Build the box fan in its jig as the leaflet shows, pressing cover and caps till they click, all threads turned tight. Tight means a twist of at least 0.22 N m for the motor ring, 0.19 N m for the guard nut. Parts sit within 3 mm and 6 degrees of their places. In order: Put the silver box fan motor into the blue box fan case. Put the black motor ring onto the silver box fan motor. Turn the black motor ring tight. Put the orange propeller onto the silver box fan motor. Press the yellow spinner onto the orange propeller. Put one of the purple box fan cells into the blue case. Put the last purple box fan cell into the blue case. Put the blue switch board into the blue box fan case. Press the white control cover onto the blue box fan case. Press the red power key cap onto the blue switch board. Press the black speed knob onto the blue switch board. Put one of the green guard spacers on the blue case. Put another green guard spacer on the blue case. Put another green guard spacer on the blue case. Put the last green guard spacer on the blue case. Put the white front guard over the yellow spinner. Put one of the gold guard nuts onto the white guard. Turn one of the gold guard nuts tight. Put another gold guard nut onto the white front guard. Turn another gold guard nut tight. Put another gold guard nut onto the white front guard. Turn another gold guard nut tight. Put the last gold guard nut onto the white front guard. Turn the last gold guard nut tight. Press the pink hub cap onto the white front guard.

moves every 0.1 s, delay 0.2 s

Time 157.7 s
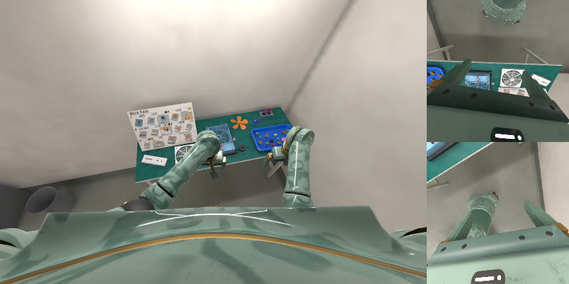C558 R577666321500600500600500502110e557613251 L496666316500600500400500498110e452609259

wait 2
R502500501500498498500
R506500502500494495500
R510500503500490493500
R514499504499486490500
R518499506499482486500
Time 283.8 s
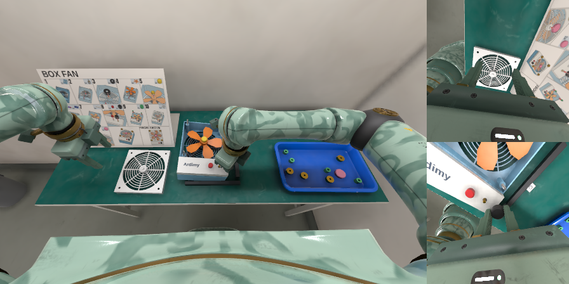C558 R515621300499600500563500577026e588569298 L414609303500600500499500600065e367554248

R500508499
R500509499
R500510500
hold
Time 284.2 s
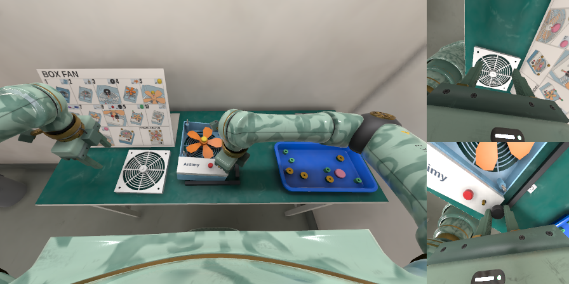C558 R515623300498600501563500577027e588570298 L414609303500600500499500600065e367554249

hold
R500501499
R500495499
R500494499
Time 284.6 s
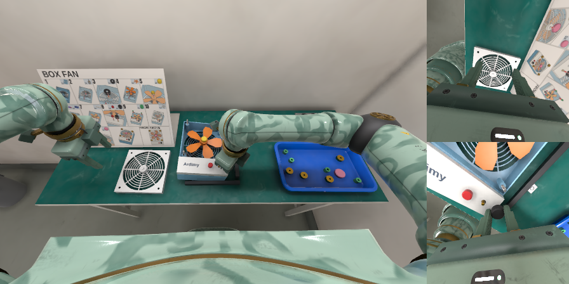C558 R515623301498600500563501577027e588570298 L414609303500600500499500600065e367554249

hold
hold
hold
R500498500
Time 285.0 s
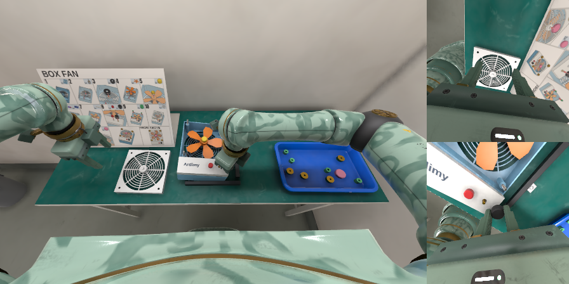C558 R515622300499600501563500577027e588569298 L414609303500600500499500600065e367554248

R500497500
hold
hold
hold
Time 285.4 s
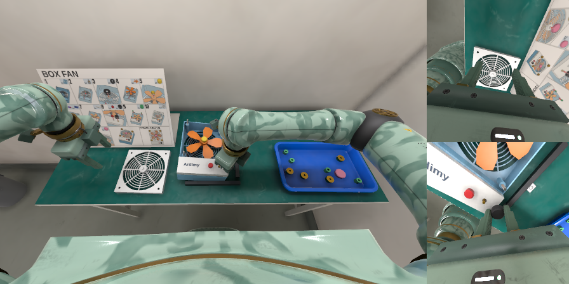C558 R515621300499600501563500577027e588568298 L414609303500600500499500600065e367554248

hold
hold
R500494500
R501489500
R501492499
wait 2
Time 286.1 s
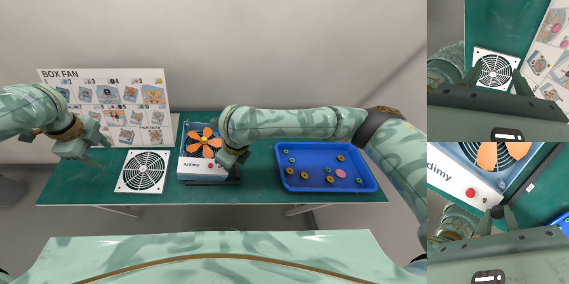C558 R515618300499600501563500577027e588566299 L414609303500600500499500600065e367554248

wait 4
R500501500
R500503500500500501500
R500504499
R501505499
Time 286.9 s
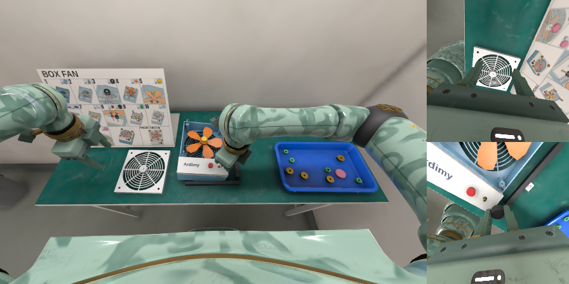C558 R515619300499600501563500577027e588566299 L414609303500600500499500600065e367554248

R500507499
R500507500e500509496
R500504500
hold
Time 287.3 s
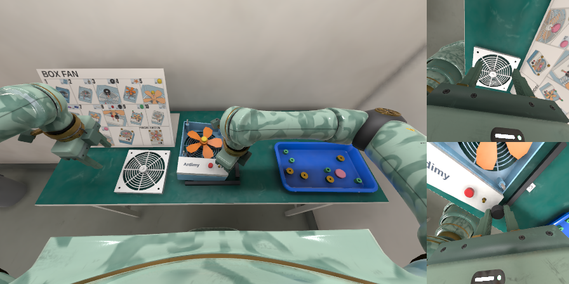C558 R515621300498600500563501577027e588569298 L414609303500600500499500600065e367554248

hold
R500499499500500500510
hold
R500500500
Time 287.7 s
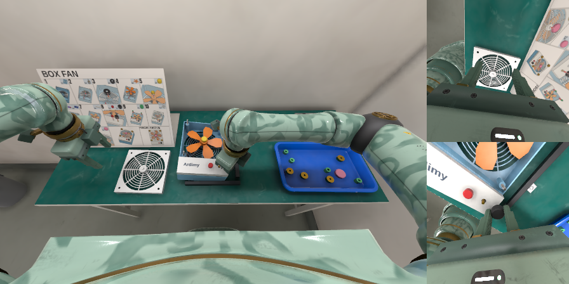C558 R515622300498600500563501577032e588570297 L414609303500600500499500600065e367554248

hold
R500499500
R500494500500500499500
R500488500
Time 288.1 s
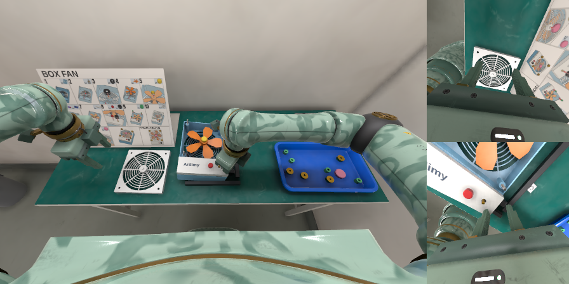C558 R515622300498600500563501577037e588570297 L414609303500600500499500600065e367554248

R500488499500500499500
R500489499499500499500
hold
R500498500
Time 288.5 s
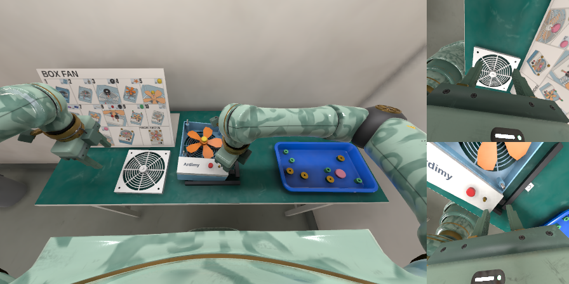C558 R515617300500600500563500577037e587565300 L414609303500600500499500600065e367554248

hold
hold
R500499500500500500463
hold
hold
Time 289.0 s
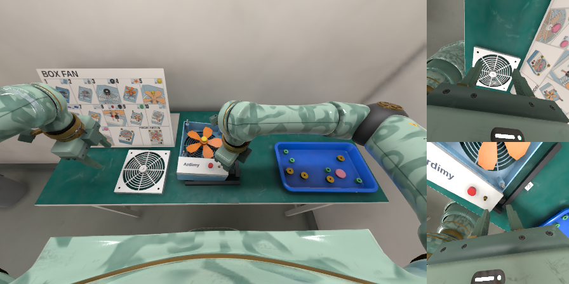C558 R515617300500600499563500577022e587565300 L414609303500600500499500600065e367554248

hold
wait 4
R500502499
R500506499
R500509500
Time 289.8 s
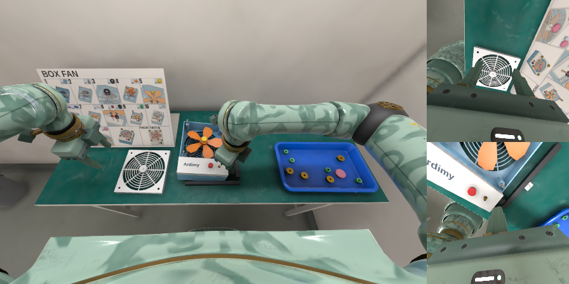C558 R515617300500600499563500577000e587565300 L414609303500600500499500600065e367554248

R500509500
R500508500
R500508499
R500507499
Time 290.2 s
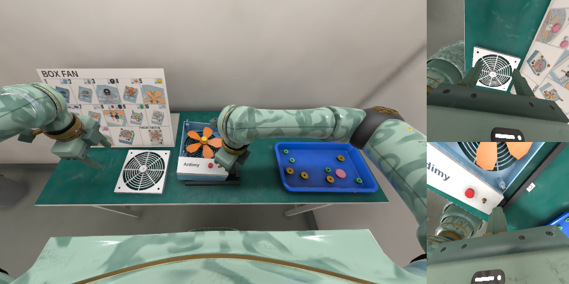C558 R515621300500600499563500577000e587568299 L414609303500600500499500600065e367554248

hold
hold
hold
R501493500
R501487500
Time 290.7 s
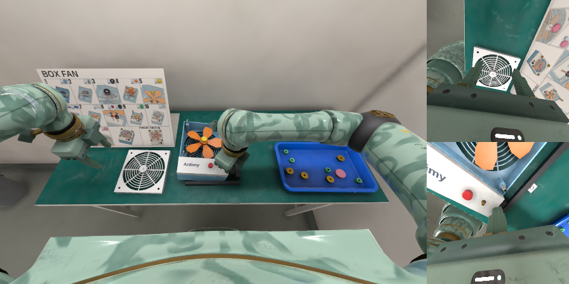C558 R515623300500600499563500577000e587569298 L414609303500600500499500600065e367554248

R500485500
R500487499
hold
R500498500
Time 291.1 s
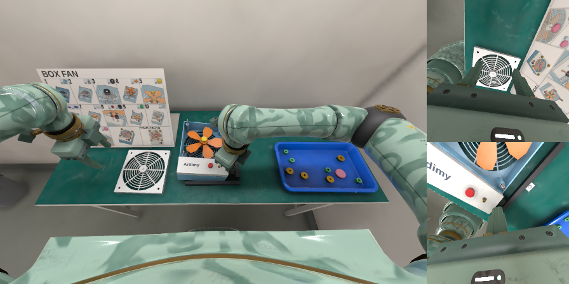C558 R515618300500600500563500577000e587565300 L414609303500600500499500600065e367554248

hold
hold
R500500499501500500536
hold
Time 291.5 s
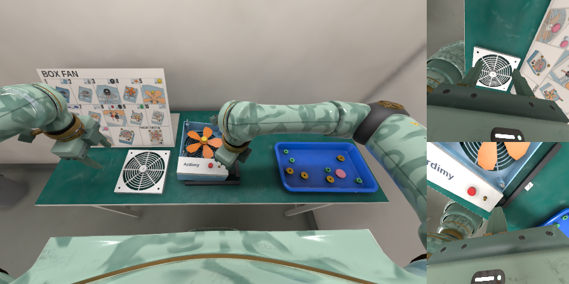C558 R515617300500600499563500577000e587564300 L414609303500600500499500600065e367554248

R500499500500500500500
R500499500
hold
hold
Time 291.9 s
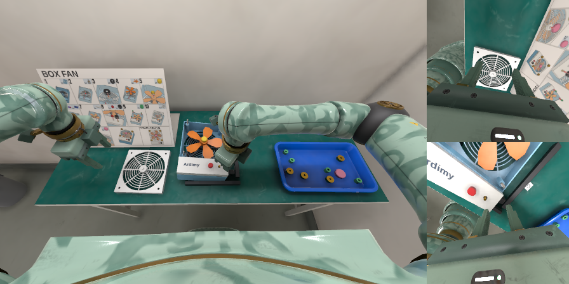C558 R515617300500600500564500577036e587564300 L414609303500600500499500600065e367554248

R500501499
R500505500e500508496
R500510500
R501511499
R501509499
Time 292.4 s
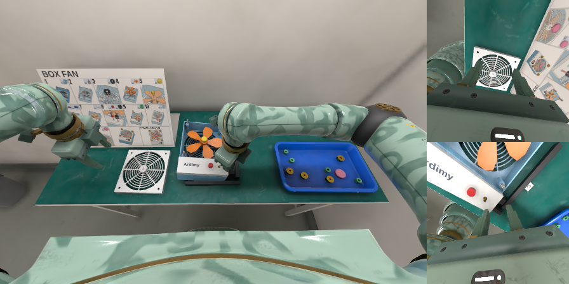C558 R515619300500600500563500577036e587567299 L414609303500600500499500600065e367554248

R500505500
hold
hold
hold
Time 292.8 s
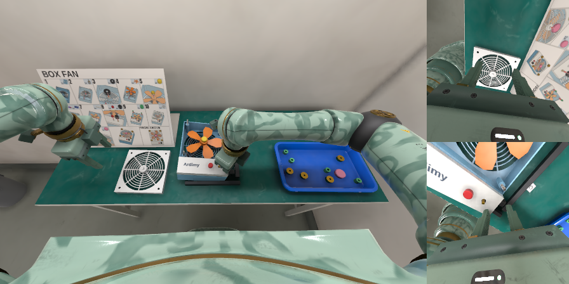C558 R515622300500600500564500577036e587569298 L414609303500600500499500600065e367554248

R500500499500500500464
hold
hold
hold
hold
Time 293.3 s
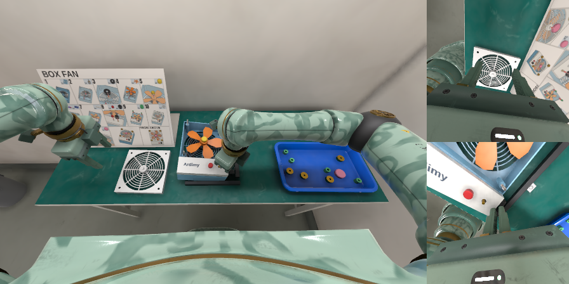C558 R515622300500600500564500577000e587569298 L414609303500600500499500600065e367554248

hold
R504499501501482502526
R507498502503463505500
R509499502503455507500
R509501501502455507500e519515482
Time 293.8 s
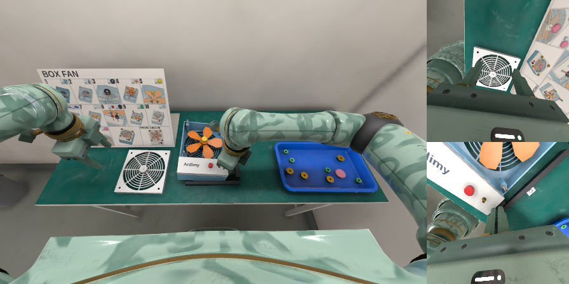C558 R517621301496600501540500591026e591571296 L414609303500600500499500600065e367554248

R505512501501465505500
R501523500500479503500
R499525500500491501500
R498522499
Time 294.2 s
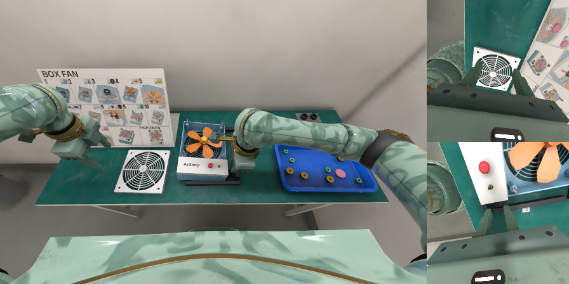C558 R519626301488599498491501600026e596578289 L414609303500600500499500600065e367554248

R498513499
hold
hold
hold
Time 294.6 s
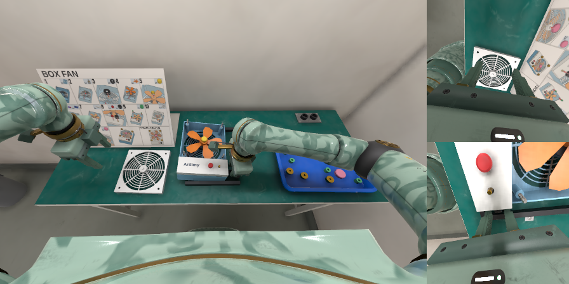C558 R518633301488599498489500599026e595581286 L414609303500600500499500600065e367554248

hold
R499508499500501501500
R499515499501502501500
R499516498
R498513499
R499508499
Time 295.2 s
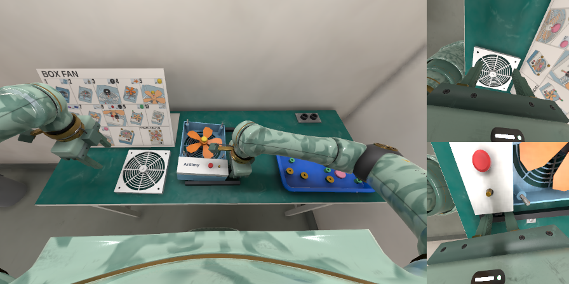C558 R518637301487599499490500600026e595584284 L414609303500600500499500600065e367554248

R500503500500500500500
R500500499
hold
hold
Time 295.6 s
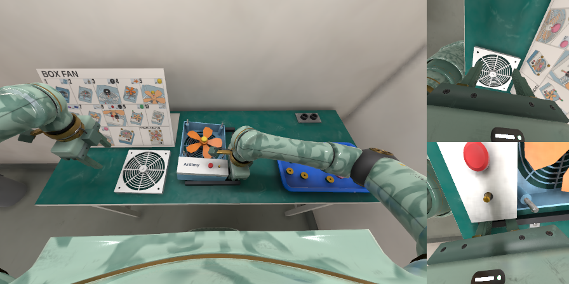C558 R517640301488599499491500600026e594585283 L414609303500600500499500600065e367554248

hold
R500500500500500500474
hold
hold
hold
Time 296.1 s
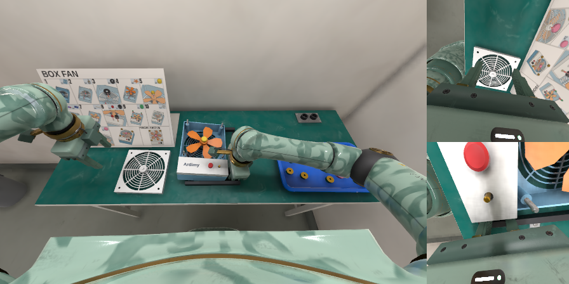C558 R517640301488599499491500600015e594585284 L414609303500600500499500600065e367554248

hold
hold
R501493500
R502482500
R507476502500503499500
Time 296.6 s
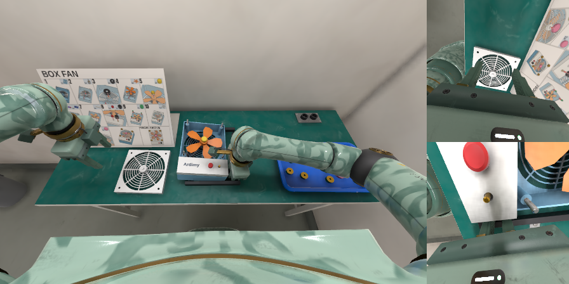C558 R517640300488599499491500600015e594584284 L414609303500600500499500600065e367554248

R513478506500509498500
R522484512499519497500
R533493518499530496500
R540499521499536495500e522490491
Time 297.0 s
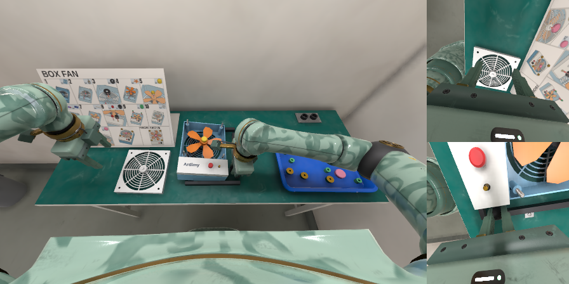C558 R521630302489599500500500600015e599578286 L414609303500600500499500600065e367554248

R541501522498537495500
R538505520498534496500
R532511517498529496500
R521517510499520497500
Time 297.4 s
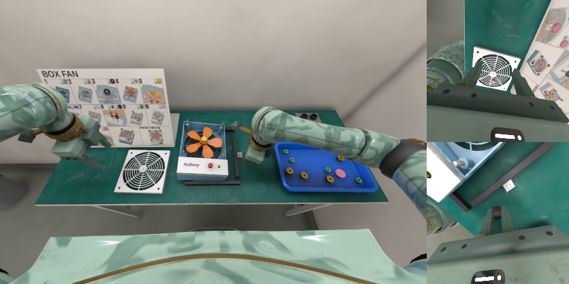C558 R538630312496600501551501586015e608574283 L414609303500600500499500600065e367554248

R509519504500509499500
R502515501500502500500
hold
hold
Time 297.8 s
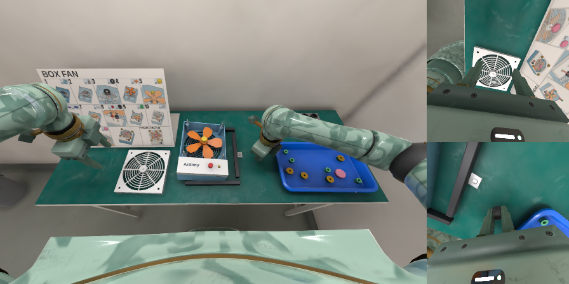C558 R546637315500600500571500571015e609575280 L414609303500600500499500600065e367554248

R499500499
R500500499
hold
hold
hold
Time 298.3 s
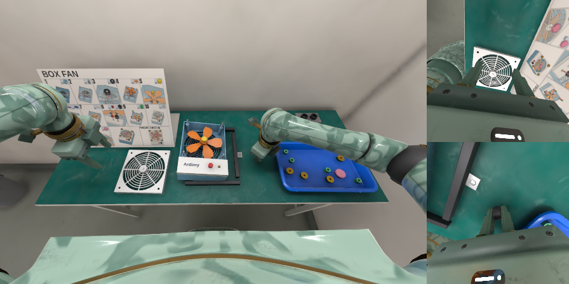C558 R546638316500600500570500571015e609576280 L414609303500600500499500600065e367554248

R500501500 L511499504501491500460
R500503500 L524499509502481501460
R500504500 L537499513503470501468
R500504500 L546498517503462501500
L550498519503458502500
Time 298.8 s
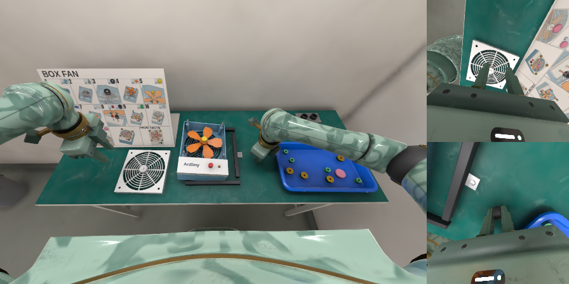C558 R546639316500600500571500571015e608576280 L421609306499600502480498598023e371559256

L551498519504457503500
L553498519504455503500
L552499518503456503500
L550501518502458503500e547494544
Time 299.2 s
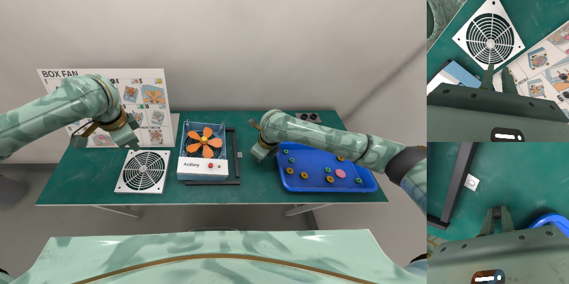C558 R546640316500600500570500571015e608576280 L443609314494600505427492567019e386562279

L547504517502461503500e548495537
L540512515501470502500
L533518514501478501500
L521520510501488500500
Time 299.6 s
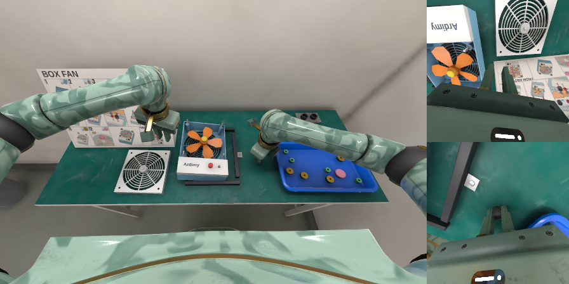C558 R546640316500600500570500571015e608576280 L463610322486599502402486514019e406559295

R500501499 L510517506
L503510502
L501504500
hold
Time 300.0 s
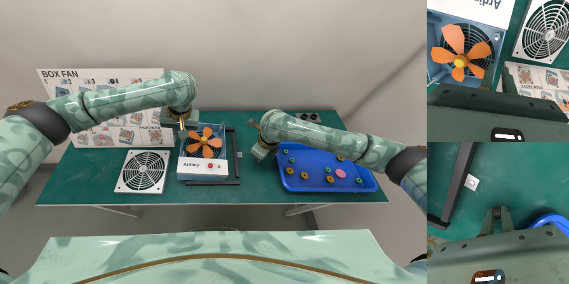C558 R546640316500600500570500571015e608576280 L471618326485599500401485500019e414563297

hold
hold
L498507503
L498514506
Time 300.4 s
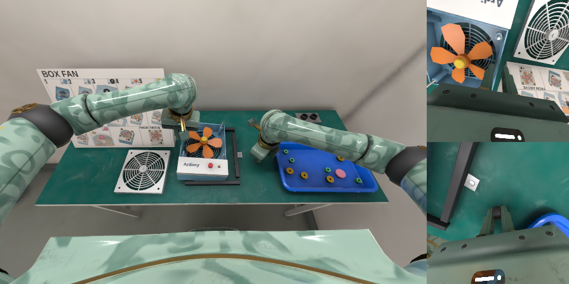C558 R546640316500600500570500571015e608576280 L472618326485599501401485500019e414563297

L498517505
L498515502
L498508500
hold
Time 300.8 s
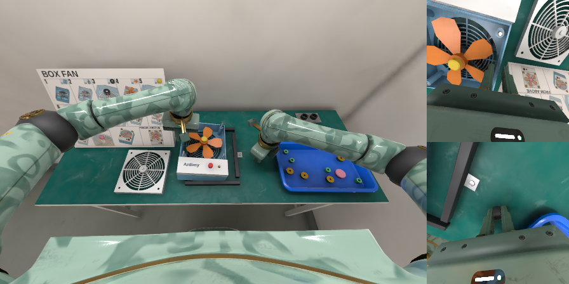C558 R546640316500600500570500571015e608576280 L471625328485599500401485500019e414568295

L500500499
hold
hold
hold
